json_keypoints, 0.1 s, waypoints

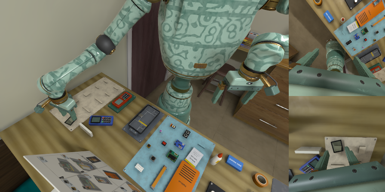R 275 -608 873, 0 1 -100, -42 -91 -1, 50. L 343 60 1086, 0 0 -100, 0 -100 0, 110. Base. Camera 709 -303 1483, -69 7 -72, 3 100 7
{"right": {"points": [275.6, -610.0, 993.3, 290.0, -576.4, 873.8, 260.3, -640.0, 872.9]}, "left": {"points": [343.3, 60.0, 1206.3, 343.3, -5.0, 1086.3, 343.2, 125.0, 1086.3]}, "base": [0.0, 0.0, 0.000]}

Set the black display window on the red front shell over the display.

{"right": {"points": [277.3, -610.8, 981.4, 292.0, -578.0, 861.6, 262.4, -641.6, 861.1]}, "left": {"points": [343.2, 59.8, 1206.1, 343.2, -5.2, 1086.1, 343.1, 124.8, 1086.1]}, "base": [0.3, 0.0, 0.000]}
